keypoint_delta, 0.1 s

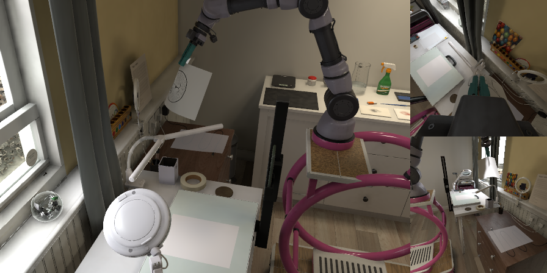R -81 528 1504, -49 83 -27, -48 0 87, 4. Camera 1173, 1 50 86, 100 -3 0

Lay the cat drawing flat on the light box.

R512506455517499480505499483
